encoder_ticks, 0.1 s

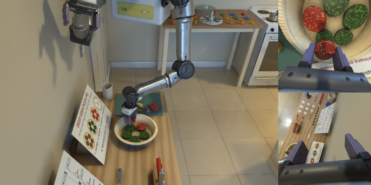R joints 63 -11 -22 95 16 -110 -18, 609 22 727, 64 31 -70, 69 -63 35, 94. L joints 13 15 -50 83 20 -80 125, 368 94 92, 0 0 -100, 98 -18 0, 47. Torso joints 748. Base. Camera 1296 525 1044, -74 -30 -60, -39 92 1
2770,1922,1803,3126,2228,794,1845,94,2192,2224,1477,2991,2276,1138,3471,47,748,0,0,2048

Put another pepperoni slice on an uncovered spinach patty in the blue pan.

2770,1922,1803,3126,2228,793,1845,94,2192,2216,1475,2965,2272,1156,3466,45,748,0,0,2048
